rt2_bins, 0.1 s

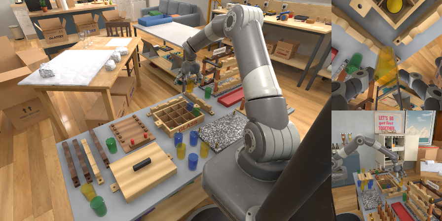R 729 -286 181, 23 -25 -94, 78 63 2, 41, tips 0 -34 176, 30 98 175, 0 30 177, -30 95 176. Base. Camera -80 447 784, 66 -43 -62, -56 -82 -3

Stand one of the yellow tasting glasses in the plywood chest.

0 118 146 128 128 128 133 211 128 128 128 128 127 129 128 128 128 128 128 128 128 128 128
